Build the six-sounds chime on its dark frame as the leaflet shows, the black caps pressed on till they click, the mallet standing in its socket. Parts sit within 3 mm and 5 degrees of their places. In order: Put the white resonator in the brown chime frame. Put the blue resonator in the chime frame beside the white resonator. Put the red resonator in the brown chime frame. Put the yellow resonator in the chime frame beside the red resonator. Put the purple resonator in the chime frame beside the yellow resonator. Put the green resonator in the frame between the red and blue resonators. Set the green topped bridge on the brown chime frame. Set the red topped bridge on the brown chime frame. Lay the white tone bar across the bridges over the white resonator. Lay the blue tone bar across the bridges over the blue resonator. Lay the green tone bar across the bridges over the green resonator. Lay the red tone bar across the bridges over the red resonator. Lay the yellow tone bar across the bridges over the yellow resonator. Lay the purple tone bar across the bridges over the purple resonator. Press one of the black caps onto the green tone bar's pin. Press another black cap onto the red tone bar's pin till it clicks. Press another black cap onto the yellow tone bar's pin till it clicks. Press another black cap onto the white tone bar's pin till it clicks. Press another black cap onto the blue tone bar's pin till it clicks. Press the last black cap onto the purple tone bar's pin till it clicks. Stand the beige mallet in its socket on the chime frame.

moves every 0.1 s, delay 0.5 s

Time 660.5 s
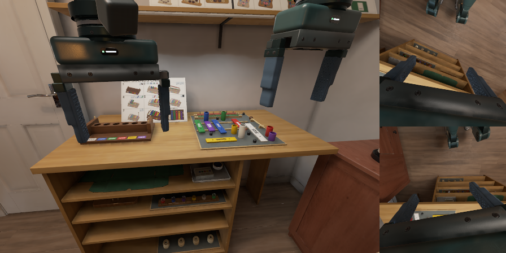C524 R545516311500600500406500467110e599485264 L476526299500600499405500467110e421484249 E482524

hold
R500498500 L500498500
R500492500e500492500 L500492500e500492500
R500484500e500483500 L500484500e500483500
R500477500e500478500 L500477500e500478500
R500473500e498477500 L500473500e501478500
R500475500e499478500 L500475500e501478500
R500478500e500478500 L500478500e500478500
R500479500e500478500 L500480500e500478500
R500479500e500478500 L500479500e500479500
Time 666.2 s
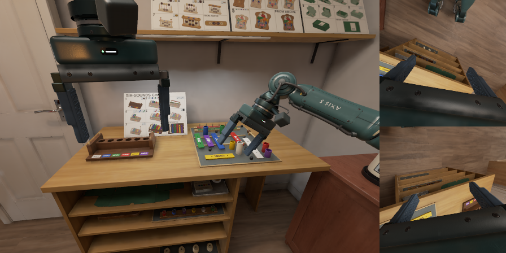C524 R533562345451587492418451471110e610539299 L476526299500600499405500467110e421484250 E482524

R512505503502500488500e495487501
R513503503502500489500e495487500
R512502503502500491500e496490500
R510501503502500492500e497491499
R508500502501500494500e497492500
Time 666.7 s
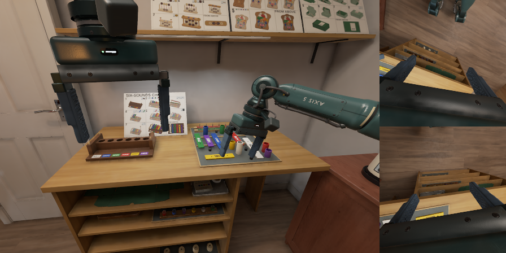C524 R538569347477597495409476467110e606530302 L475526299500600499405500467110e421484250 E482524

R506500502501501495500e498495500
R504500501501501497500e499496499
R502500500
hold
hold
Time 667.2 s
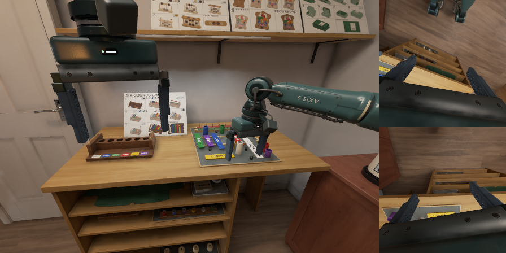C524 R543571348494600498406493466110e604524302 L475526299500600499405500467110e421485250 E482524

hold
B502500501
B508501504
B518502508
B529503513
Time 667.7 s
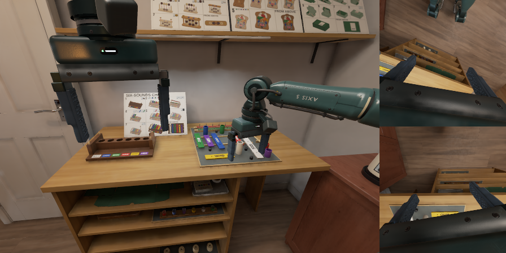C524 R546571349500600500406500467110e603522301 L475526299500600499405500467110e421484250 E482524

R499501502 L499501502 B539504517
B548505521
B555507524
B560508527
B564508529
B567508530
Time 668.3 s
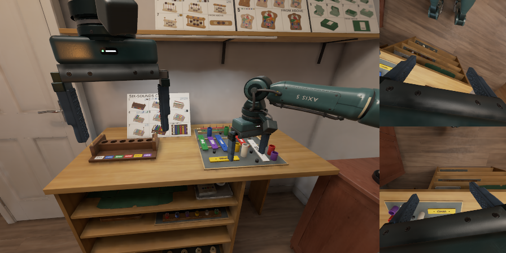C524 R546571349500600500406500467110e603522302 L475526299500600500405500467110e420484250 E482524

B569508531
B569508531
B567508530
B563508528
B558507526
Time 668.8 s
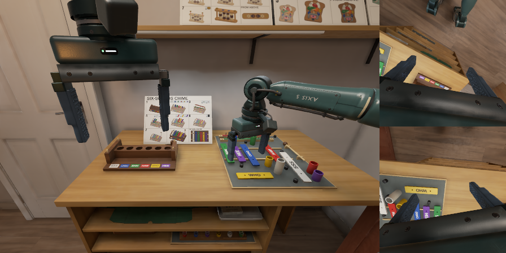C524 R546571349500600500406500467110e603522302 L476526299500600500405500467110e421484250 E482524

B551506523
B543505520
B534504516
B525503511
B515502506
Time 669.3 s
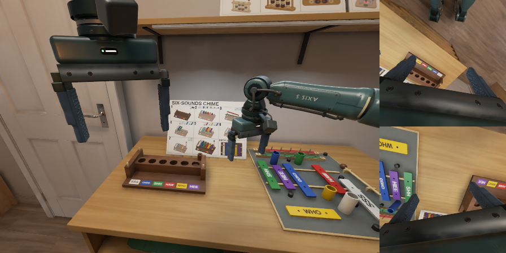C524 R546571349500600500406500467110e603522301 L476526299500600499405500467110e421484249 E482524

hold
hold
hold
hold
hold
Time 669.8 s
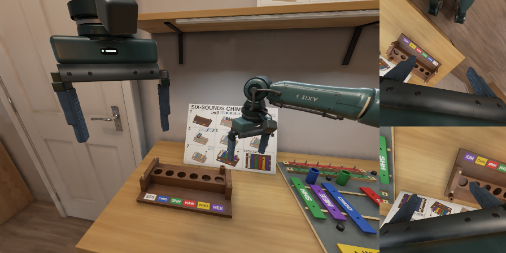C524 R546571349500600500406500467110e604522301 L476526299501600499405500467110e421484249 E482524

E496502
E476512
E446527
E416541
E401548
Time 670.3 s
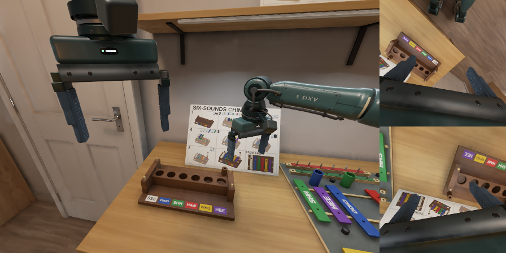C524 R546571349500600500406500467110e603522302 L476526299500600499405500467110e421484250 E482524

E407545
E433533
hold
hold
hold
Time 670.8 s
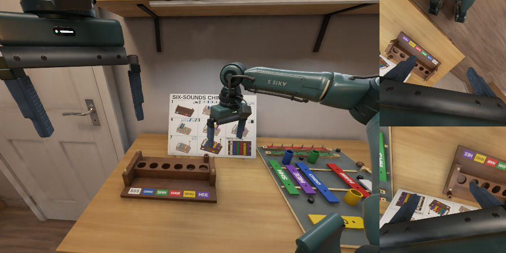C529 R523568356500600500413500451110e588520319 L463524294501600499413500451110e417482236 E472529

hold
hold
hold
R511501500500504500460
R524503501500508500460
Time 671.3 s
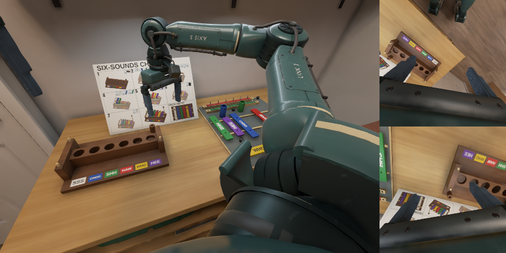C538 R477564357500600500434500425110e551516344 L441519279501600500434500425110e418478208 E452538

R538505502500512500460
R548506503500515500460
R553506503500518500460
R556507503500519500467
R557507503500518499500
R557507503499518499500
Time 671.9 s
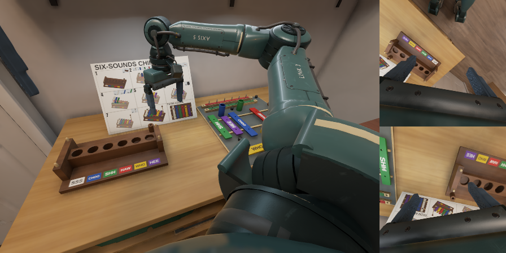C538 R481564357500600500431500428100e555517344 L441519278501600500434500425110e418478208 E452538

R556507503499519499500
R555507503500519500500
R549507503500516500500e524526474
R543506503500514499500e522512475
R542505503500513498500e520504476
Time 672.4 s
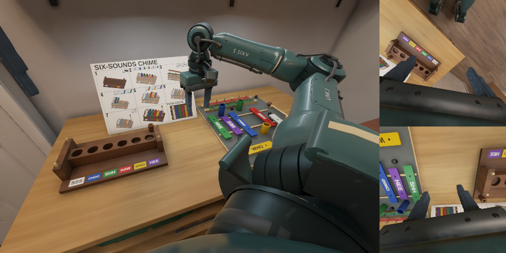C538 R509568359499600500412500453055e578533336 L441519278501600500434500425110e418478208 E452538

R547506503500515499500e521504472
R553508503500517500500e522501467
R556510503500518500500e522494464
R556511503500519499500e520488465
R556511503500519499500e517482467
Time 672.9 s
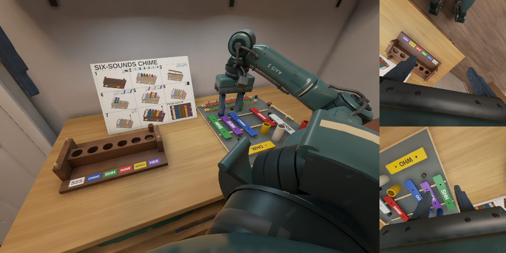C538 R536572361499600500402499482049e593549323 L441519278501600500434500425110e418478208 E452538

R555512503500518500500e514479469
R553514503500517500500e511477474
R548517502500515499500e507485480
R534518502500511499500
R520517501500507500500
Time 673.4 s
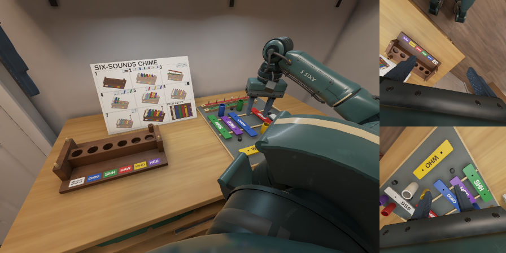C538 R564576363499600500401500514049e604547306 L441519278501600500434500425110e418478208 E452538

R508511500
hold
hold
hold
R497501498501500499500
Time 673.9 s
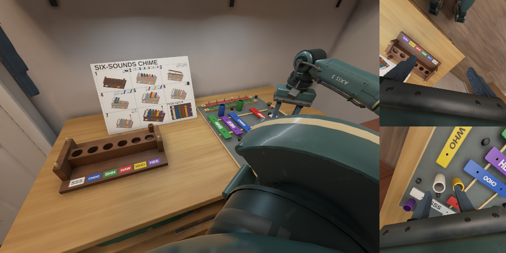C538 R589584365500600499409500541049e609539294 L441519278501600500434500425110e418478208 E452538

R494503495
R495509495
R498514498
R500514500
R500510500
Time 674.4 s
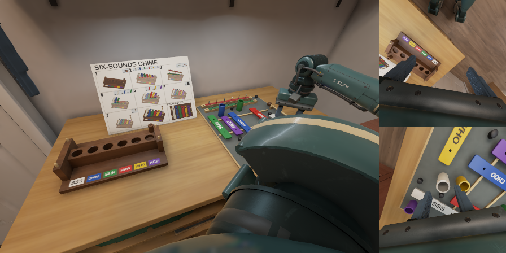C538 R591587365500600500410500543049e610539293 L441519278501600500434500425110e418478208 E452538

R500505500
hold
R500500500
R500500500500500500475
hold
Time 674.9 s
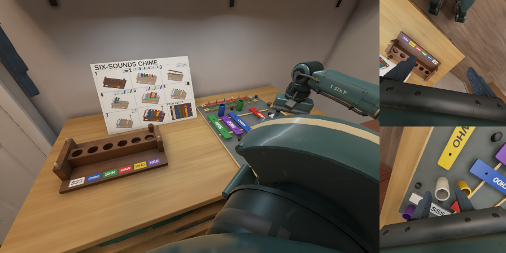C538 R589592363500600500410500543049e610540291 L441519278501600500434500425110e418478208 E452538

hold
hold
hold
hold
hold
hold
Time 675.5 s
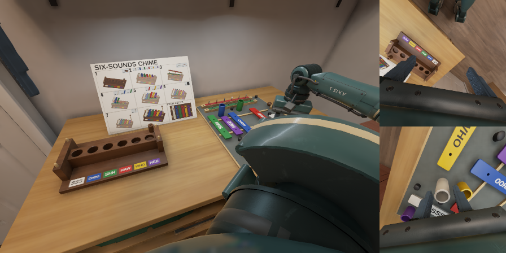C538 R589593363500600500410500544039e610540291 L441519278501600500434500425110e418478208 E452538

R498491499e500502500
R493482499e500501501
R480476497500502500500
R466475495500504500500
R455477494500506500500e496491513
R450481493500506500500e495488516
R448485492500506500500e493490520
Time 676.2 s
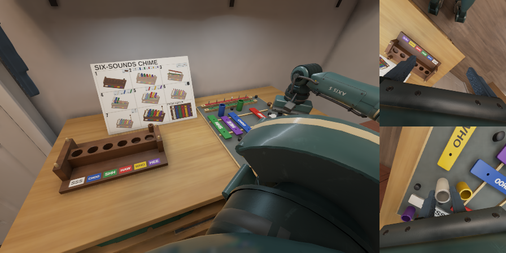C538 R589592363500600500410500543030e610540291 L441519278501600500434500425110e418478208 E452538

R447487492500507501500
R447489492500507501500
R446490492500507501500
R446491492500506500500
R446492492500506500500
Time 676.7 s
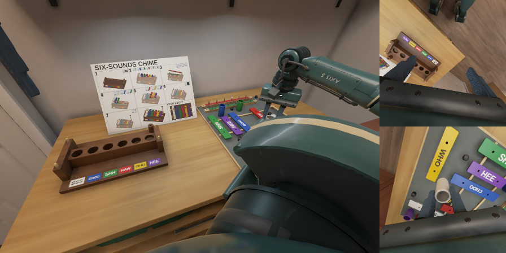C538 R571580360501600501413500550030e608537296 L441520278501600500434500425110e418478208 E452538

R446493492500507501500
R446493492500507501500
R446494492500507500500
R446495492500507500500
R446495491500507501500
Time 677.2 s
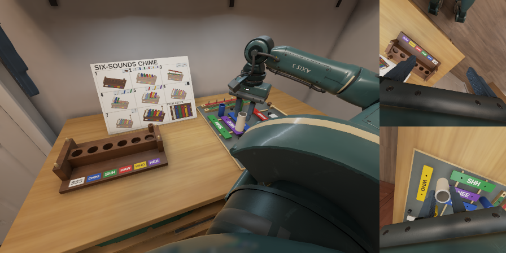C538 R543574355501600501420500560030e601535312 L441519278501600500434500425110e418478208 E452538

R446496491500507501500e453503532 Le500500499
R446496492500507501500e450500528
R445496492500506500500e447500524
R445497491500506500500e446500520
R446498492501507501500e448495514
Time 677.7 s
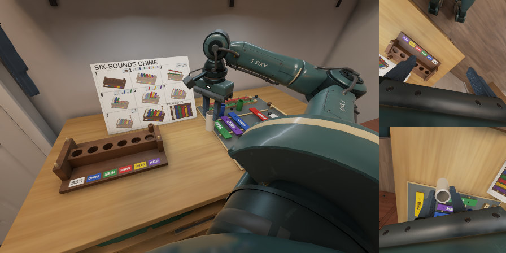C538 R514570350501600501428501570030e583537333 L441519278501600500434500425110e418478208 E452538

R446498492500507501500e451486509
R446498492500507501500e450481505
R446498492501506501500e452484502
R446499492501506501500e451489499
R446501492500507500500e449492495
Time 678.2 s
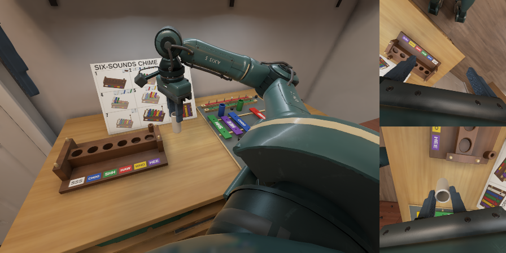C538 R485568345501600500437501578030e555538347 L441519278501600500434500425110e418478208 E452538

R446502492500507500500
R446502492501506501500
R446502492501506501500
R446503492500507501500
R446505492500507501500
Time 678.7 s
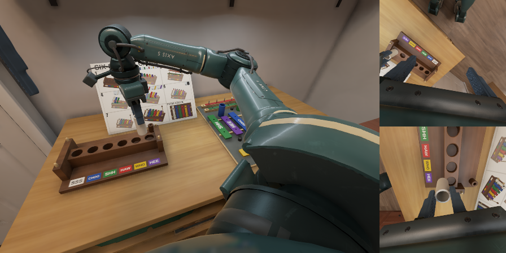C538 R459567341501600500446500584030e528531349 L441519278501600500434500425110e418477208 E452538

R448508492501506501500
R453511493501505501500
R466514496500504501500
R480516498500502501500
R491511500500501501500
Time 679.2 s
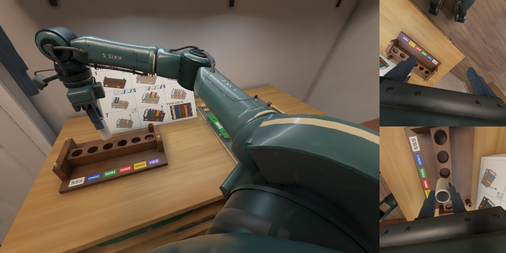C538 R428568335501600500459501591030e500529341 L441519278501600500434500425110e418478208 E452538

hold
R500500501
hold
hold
hold
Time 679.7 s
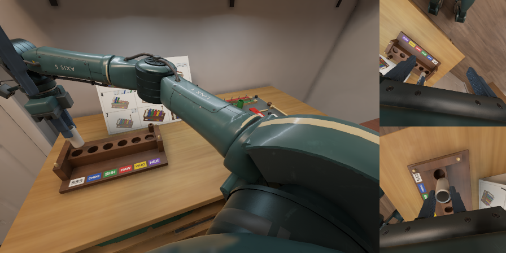C538 R407574332501600500467501594030e481530327 L441519278501600500434500425110e418478208 E452538

R498500496
R495501492
R495505492
R497509495
R499507498499500500500
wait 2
